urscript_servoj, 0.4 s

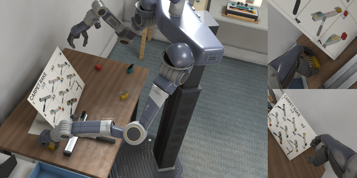R joints 70 42 -54 124 42 -102 12, 420 -295 297, 0 0 -100, 100 4 0, 42, tips 15 19 124, 24 75 125, 6 76 125, -9 40 66, -21 39 59. L joints 31 47 -71 52 62 -42 -28, 612 145 29, 0 0 -100, -79 61 0, 46, tips 15 -17 124, 24 -78 125, 6 -78 125, -10 -40 64, -21 -40 58. Torso joints 685. Base. Camera 525 1011 1238, -24 -68 -69, -97 24 10
servoj([1.2284, 0.7244, -0.9356, 2.1623, 0.7412, -1.7775, 0.2058]) # right
rq_move(144) # right
set_thumb([0.015, 0.019, 0.124]) # right
set_index([0.024, 0.075, 0.125]) # right
set_middle([0.006, 0.076, 0.125]) # right
set_ring([-0.009, 0.040, 0.066]) # right
set_little([-0.021, 0.039, 0.059]) # right
servoj([0.5350, 0.8148, -1.2381, 0.9010, 1.0751, -0.7257, -0.4836]) # left
rq_move(133) # left
set_thumb([0.015, -0.017, 0.124]) # left
set_index([0.024, -0.078, 0.125]) # left
set_middle([0.006, -0.078, 0.125]) # left
set_ring([-0.010, -0.040, 0.064]) # left
set_little([-0.021, -0.040, 0.058]) # left
set_torso([0.685])
set_base([0.000, 0.000, 0.0000])

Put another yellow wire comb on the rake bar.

set_thumb([0.015, 0.018, 0.124]) # right
set_ring([-0.009, 0.041, 0.065]) # right
set_little([-0.021, 0.039, 0.060]) # right
servoj([0.5403, 0.8159, -1.2393, 0.9105, 1.0710, -0.7311, -0.4776]) # left
rq_move(174) # left
set_thumb([0.016, -0.031, 0.122]) # left
set_index([0.023, -0.070, 0.124]) # left
set_middle([0.006, -0.070, 0.123]) # left
set_ring([-0.010, -0.040, 0.059]) # left
set_little([-0.021, -0.040, 0.055]) # left
set_base([0.000, 0.000, -0.0001])
